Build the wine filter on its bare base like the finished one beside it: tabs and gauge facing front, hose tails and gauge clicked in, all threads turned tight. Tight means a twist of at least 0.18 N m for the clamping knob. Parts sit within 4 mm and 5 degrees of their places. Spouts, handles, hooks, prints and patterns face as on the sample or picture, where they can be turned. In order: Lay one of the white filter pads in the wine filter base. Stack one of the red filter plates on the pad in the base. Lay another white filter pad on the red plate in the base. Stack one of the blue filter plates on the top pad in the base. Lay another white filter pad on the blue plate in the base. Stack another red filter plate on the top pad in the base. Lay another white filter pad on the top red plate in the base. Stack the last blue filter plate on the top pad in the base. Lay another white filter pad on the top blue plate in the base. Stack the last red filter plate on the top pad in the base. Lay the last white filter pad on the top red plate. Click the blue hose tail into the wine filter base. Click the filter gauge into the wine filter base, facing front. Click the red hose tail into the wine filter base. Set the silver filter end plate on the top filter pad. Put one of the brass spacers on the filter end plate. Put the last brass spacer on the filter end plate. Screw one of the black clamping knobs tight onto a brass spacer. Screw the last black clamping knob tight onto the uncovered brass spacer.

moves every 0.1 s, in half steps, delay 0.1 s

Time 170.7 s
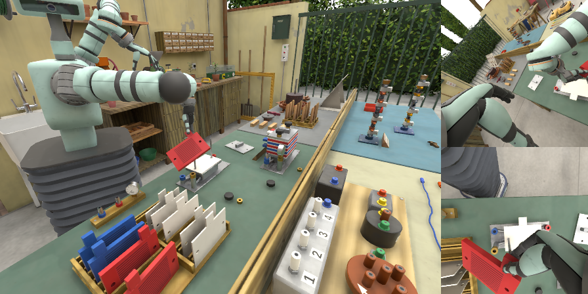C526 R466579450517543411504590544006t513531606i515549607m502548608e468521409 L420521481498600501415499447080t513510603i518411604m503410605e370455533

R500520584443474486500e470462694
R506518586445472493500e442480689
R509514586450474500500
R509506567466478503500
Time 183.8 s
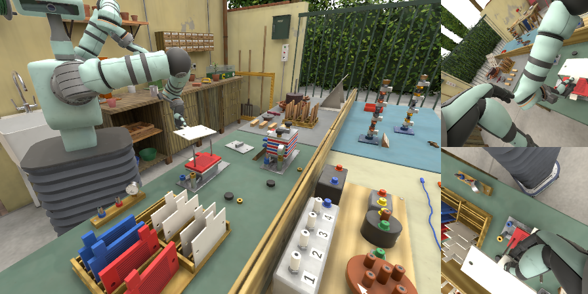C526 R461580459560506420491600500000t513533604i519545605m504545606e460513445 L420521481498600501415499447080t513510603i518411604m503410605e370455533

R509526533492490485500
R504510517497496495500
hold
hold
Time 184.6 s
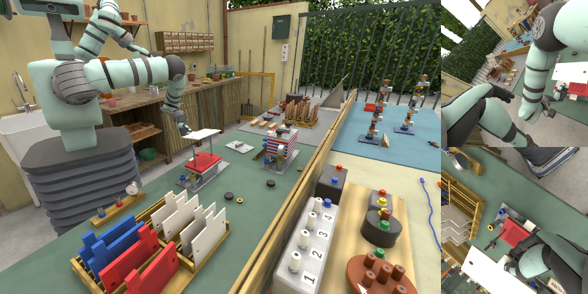C526 R463586466565494424502600494000t513533604i519545605m504545606e456516452 L420521481498600501415499447080t513510603i518411604m503410605e370455533

R497498497
hold
hold
hold
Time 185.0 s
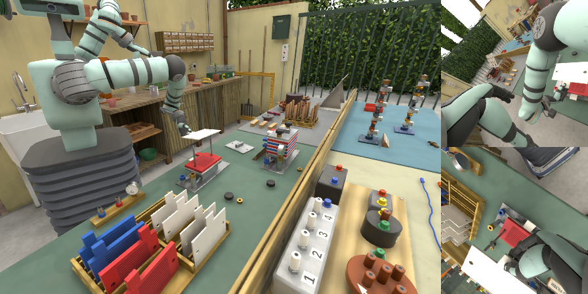C526 R463586465565494424502600493000t513533604i519545605m504545606e456516452 L420521481498600501415499447080t513510603i518411604m503410605e370455533

R497504500510498506500
R494510500519496511500
R494510500519496508500
R496508499515496507500
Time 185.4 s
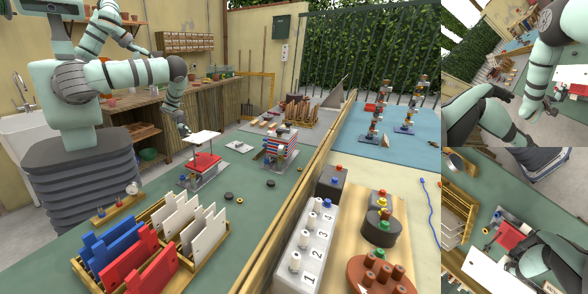C526 R463588466567504426497600503000t513533604i519545605m504545606e458516449 L420521481498600501415499447080t513510603i518411604m503410605e370455533

R496502499509498505500
R497498500
hold
hold
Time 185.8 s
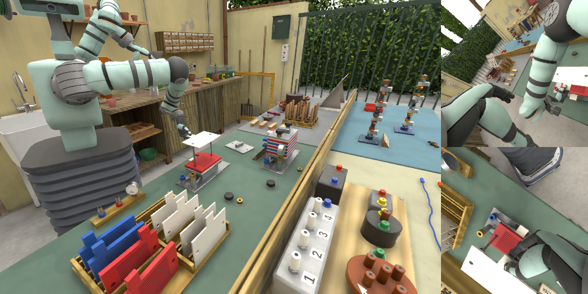C526 R463589466567510427494599508000t513533604i519545605m504545606e460517445 L420521481498600501415499447080t513510603i518411604m503410605e370455533

R498498499
R498502499498498499500
R498508499
R498516499
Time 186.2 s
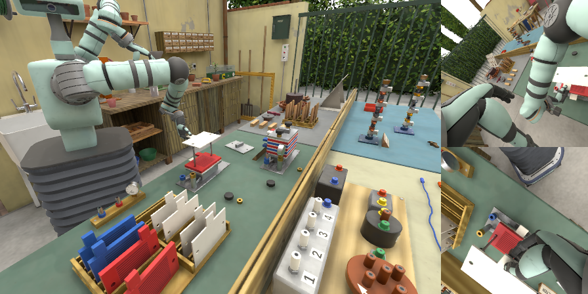C526 R463590466568509427495600508000t513533604i519545605m504545606e460518445 L420521481498600501415499447080t513510603i518411604m503410605e370455533

R497530500
R497542500
R498554499500500503500e494536508
R498560499503500505500e492536509
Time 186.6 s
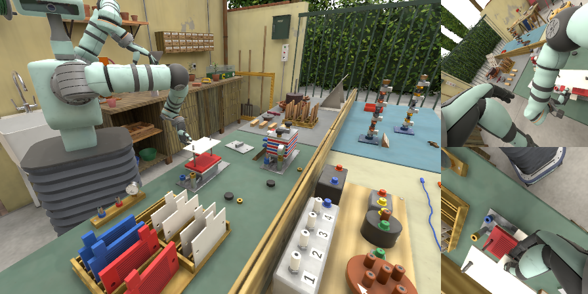C526 R463598466568509427494600507000t513533604i519545605m504545606e459523447 L420521481498600501415499447080t513510603i518411604m503410605e370455533

R498544499506500508500e501530493
R498524499509500511500e510520479
R498516499511498515500
R500514497510498513500
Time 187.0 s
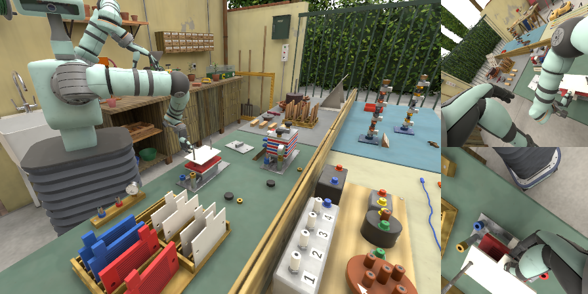C526 R463608466567520428486598513000t513533604i519545605m504545606e460530444 L420521481498600501415499447080t513510603i518411604m503410605e370455533

R501508498508500509500
R498506499506500508500
hold
hold
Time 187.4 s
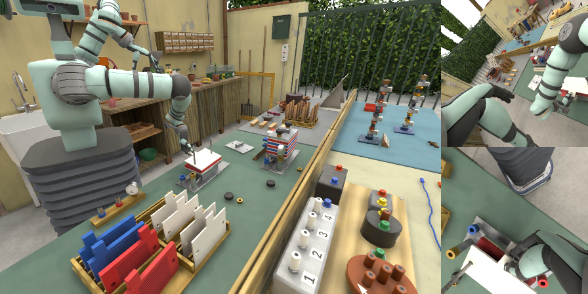C526 R463611466566527429480596518000t513533604i519545605m504545606e461531441 L420521481498600501415499447080t513510603i518411604m503410605e370455533

hold
hold
Rt499502500i499501500m499500500
R497494500t500501500i499500500m499500500
R496490502t500499500i500501500m500501500
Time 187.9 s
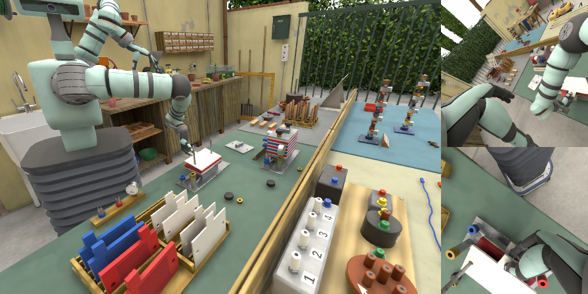C526 R463610466566527429480596518000t513533604i519545605m504545606e461531441 L420521481498600501415499447080t513510603i518411604m503410605e370455533

R492490504
R486496507t500498500i501502500m501502500
R483500511t500498500i501502500m501502500
R480508512t500494500i500507500m500507500
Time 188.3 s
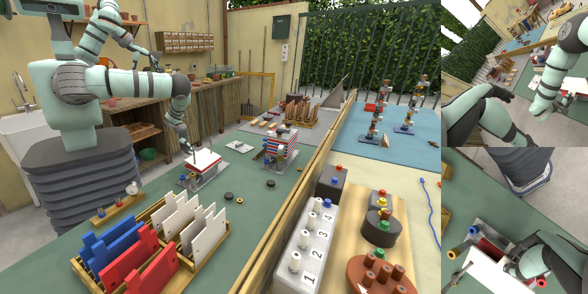C526 R461610467566527429480596518004t513531604i519547605m504547606e460531443 L420521481498600501415499447080t513510603i518411604m503410605e370455533

R476514513t500489500i500511500m500512499
R470510520t500484500i499516500m499515499
R465504520500500503500t500488500i499512500
R465498507507498511500
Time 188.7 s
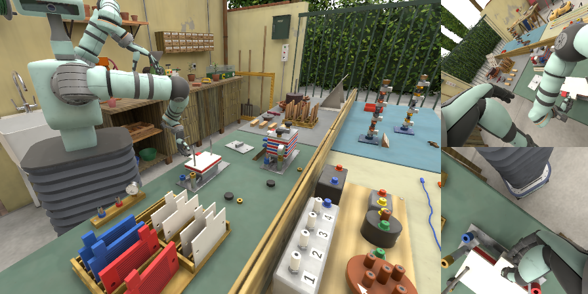C526 R455612471565527429480596517029t513519604i519560606m504560605e457534447 L420521481498600501415499447080t513510603i518411604m503410605e370455533

R469494490513498519500
R473490470518498525500
R479488454520496530500
R481486442518496531500
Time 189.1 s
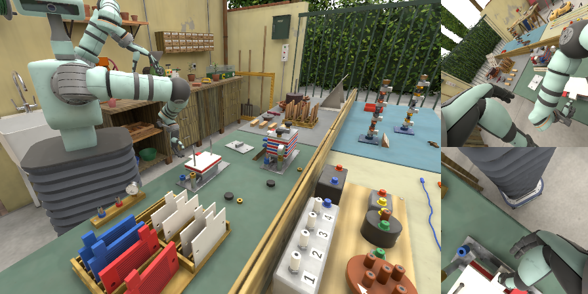C526 R449612469562541433467591525037t512514604i518564605m503564605e461534440 L419521481498600501415499447080t513510603i518411604m503410605e370455533

R483486436517496533500
R486486433517496533500
R486486430517498533500
R485484427515498531500
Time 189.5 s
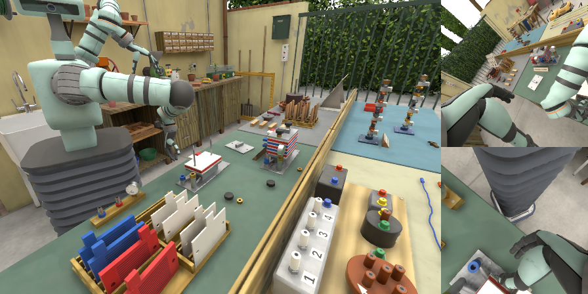C526 R445610454550567444443573537038t512514604i518564605m503564605e467533409 L420521481498600501415499447080t513510603i518411604m503410605e370455533

R486484423515498531500
R486482417517500533500
R485482412517500533500
R483480405517498530500
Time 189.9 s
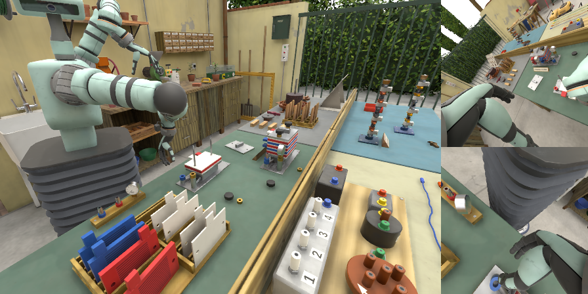C526 R442608439534582454428554544038t512514604i518564605m503564605e464530387 L420521481498600501415499447080t513510603i518411604m503410605e370455533

R483478402517498530500
R481478398517500530500
R481478395515500529500
R480476394513500524500
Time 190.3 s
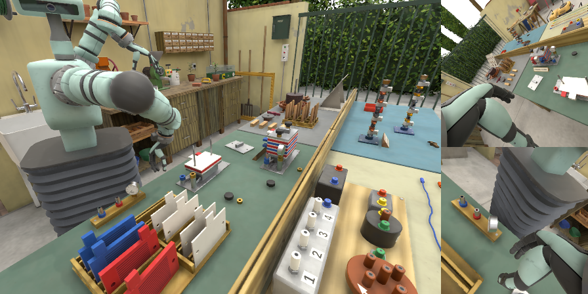C526 R438604417514593467418530549038t512514604i518564605m503564605e450519361 L420521480498600501415499447080t513510603i518411604m503410605e370455533

R480476394514502520500
R480476394513502516500
R478474395511502515500
R476474396511502512500
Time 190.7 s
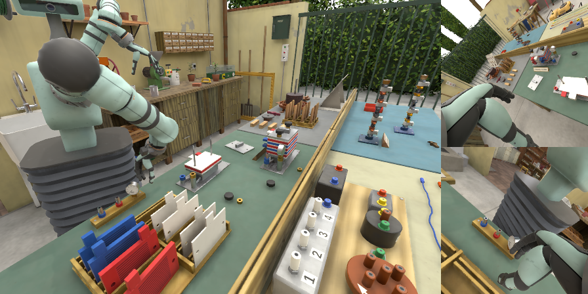C526 R433599391498598480416509553038t512514604i518564605m503564605e428500347 L420521480498600501415499447080t513510603i518411604m503410605e370455533

R473474396510500506500
R471474397509500502500e434456491
R471474397507502501500e437462494
R469474398508502496500
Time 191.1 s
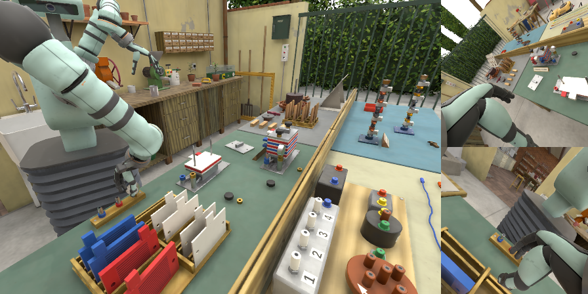C526 R428594371494599488416501554038t512514604i518564605m503564605e416491345 L420521480498600501415499447080t513510603i518411604m503410605e370455533

R466476398506502492500
R464482399506502492500
R467490409508500491500
R475502434508498496500
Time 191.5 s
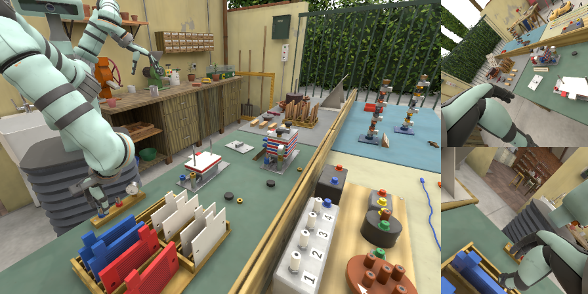C526 R420589346500600496418502557038t512514604i518564605m503564605e404483346 L419521480498600501415499447080t513510603i518411604m503410605e370455533

R486512464506498502500
R493510486
R498502499
R499498502500500500500
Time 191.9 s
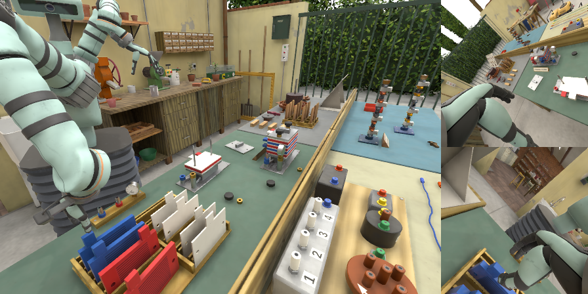C526 R418591339500600500417500556038t512514604i518564605m503564605e406485345 L420521480498600501415499447080t513510603i518411604m503410605e370455533

hold
hold
hold
hold
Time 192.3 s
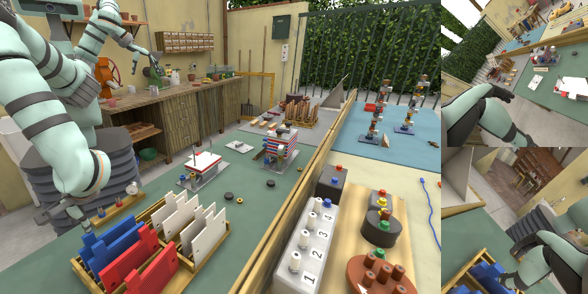C526 R418591339500600500417500556038t512514604i518564605m503564605e406485345 L419521481498600501415499447080t513510603i518411604m503410605e370455533

R500498503
R499496504
hold
hold
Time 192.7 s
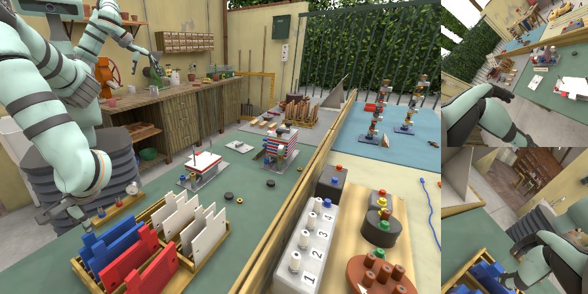C526 R418591339500600500417500556038t512514604i518564605m503564605e406485345 L420521480498600501415499447080t513510603i518411604m503410605e370455533

hold
hold
R499510502t500506500i500495500m500495500
R499522502e512518492
R499532502i500495500
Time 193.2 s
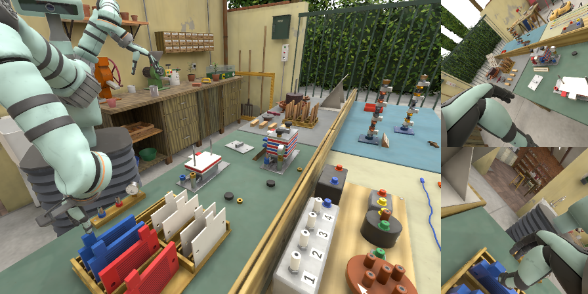C526 R418594339500600500417500556031t513518604i518561606m503561605e407487344 L420521480498600501415499447080t513510603i518411604m503410605e370455533

R499538502t500505499i500496499m500499500
R499534502498498499500t501516496i499489497m500495499
R499524502t500503500i500497500m500499500
R497512503t501510498i500493499m500496499
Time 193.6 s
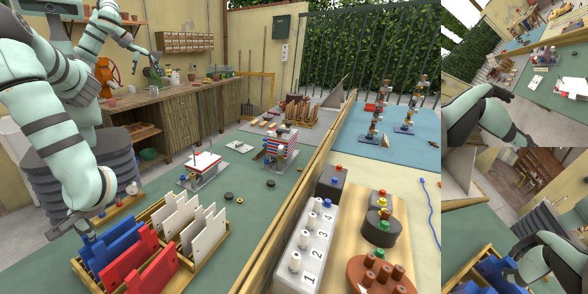C526 R418602339500600500417500556014t513528602i517553604m503557605e413492343 L420521480498600501415499447080t513510603i518411604m503410605e370455533

Rt500492502i500506502m500501501
Ri500505501
R497496500m500502501
hold
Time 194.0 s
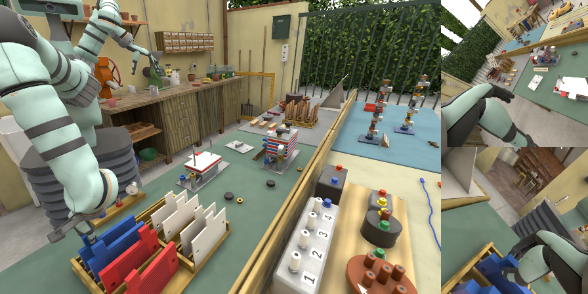C526 R418603339500600500417501556023t513522604i518558605m503558605e413492343 L420521480498600501415499447080t513510603i518411604m503410605e370455533

hold
Rt500506500i500494500m500494500
Rt501514500i500490500m500488500
Ri500490500m500488500
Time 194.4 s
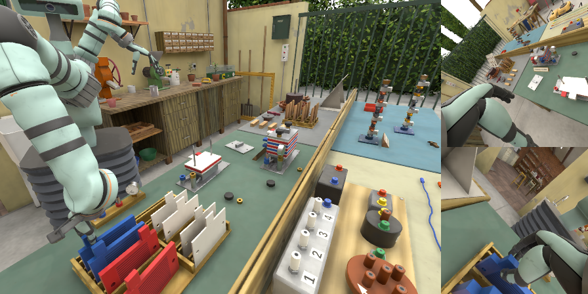C526 R418603339500600500417500556016t513525605i518554606m503553606e413492343 L420521480498600501415499447080t513510603i518411604m503410605e370455533

Ri500492499
Rt501509498i500493499m500493498
Rt501514496i500490498m501490497
Rt501519493i499488497
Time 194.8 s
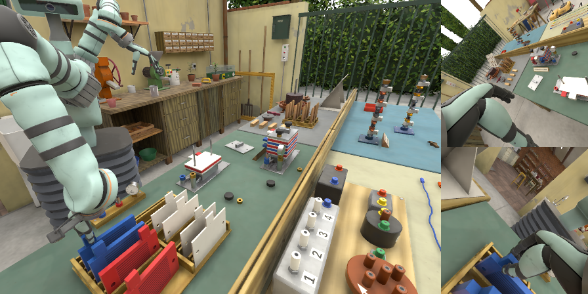C526 R418603339500600499417501556008t513529606i518549606m503549607e413492343 L420521481498600501415499447080t513510603i518411604m503410605e370455533

Rt501522491i499486496
Rt501525490i498486495m500492496
Rt501527488
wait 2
R499482502
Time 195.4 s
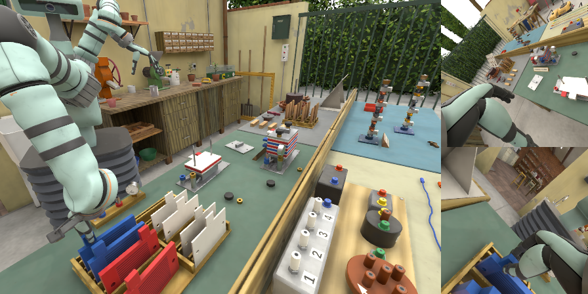C526 R418603339500600500417500556006t512530605i517548607m503548607e413492343 L420521480498600501415499447080t513510603i518411604m503410605e370455533

R500464503500500503500
R500446506498500512500
R501434517496498523500
R505438546490494536500
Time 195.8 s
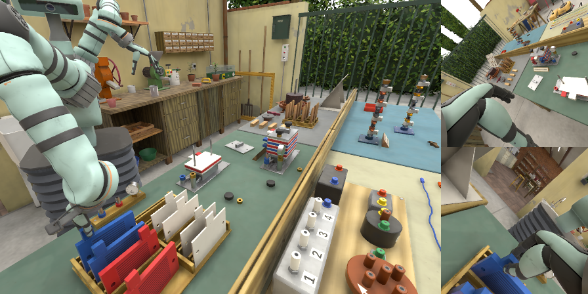C526 R418594340494600499417495555006t512530605i517549607m503549607e409487345 L420521480498600501415499447080t513510603i518411604m503410605e370455533

R509448576484494541500
R511454593483498533500e518510500
R511458601483502520500e510510498
R509460604484506510500e508508499
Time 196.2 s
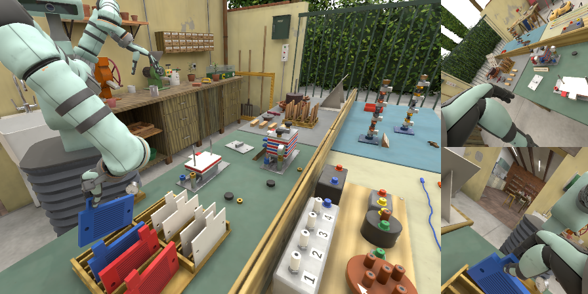C526 R419584353471595488418481554006t512531605i516549607m503549607e412487346 L420521480498600501415499447080t513510603i518411604m503410605e370455533

R509460604485508503500e508508499
R512462604484512497500e510510498
R515466607485514493500
R518468606483516489500
